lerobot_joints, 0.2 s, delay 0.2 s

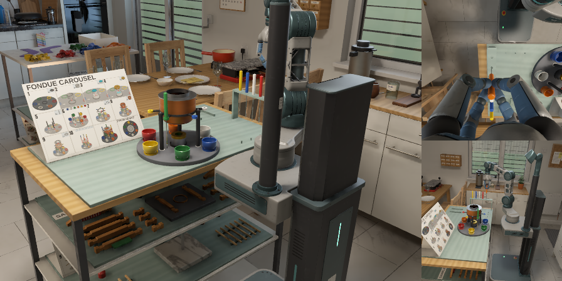R joints 70 -39 -4 88 -1 97 -75, 372 -308 306, 0 0 -100, 70 71 0, 8, tips 0 -14 157, 13 0 157, 0 13 157, -14 0 157. Torso joints 588. Base. Camera -762 990 673, 70 -60 -39, -65 -76 1
{"j1.pos": 70.0, "j2.pos": -39.1, "j3.pos": -4.2, "j4.pos": 87.7, "j5.pos": -0.8, "j6.pos": 96.5, "j7.pos": -75.5, "grip.pos": 5, "thumb_x.pos": 0.0, "thumb_y.pos": -13.5, "thumb_z.pos": 156.6, "index_x.pos": 12.5, "index_y.pos": 0.0, "index_z.pos": 157.3, "middle_x.pos": 0.0, "middle_y.pos": 13.1, "middle_z.pos": 157.0, "ring_x.pos": -14.2, "ring_y.pos": 0.0, "ring_z.pos": 156.8, "t1.pos": 588.3, "forward.pos": 0.0, "left.pos": 0.0, "turn_left.pos": 0.0}

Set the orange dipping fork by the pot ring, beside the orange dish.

{"j1.pos": 67.3, "j2.pos": -35.8, "j3.pos": -1.8, "j4.pos": 74.8, "j5.pos": -0.3, "j6.pos": 107.0, "j7.pos": -76.6, "grip.pos": 0, "thumb_x.pos": 0.0, "thumb_y.pos": -0.5, "thumb_z.pos": 150.0, "index_x.pos": -9.0, "index_y.pos": 0.0, "index_z.pos": 144.2, "middle_x.pos": 0.5, "middle_y.pos": -7.5, "middle_z.pos": 145.0, "ring_x.pos": 5.4, "ring_y.pos": 0.0, "ring_z.pos": 145.7, "t1.pos": 588.3, "forward.pos": 0.0, "left.pos": 0.0, "turn_left.pos": 0.0}
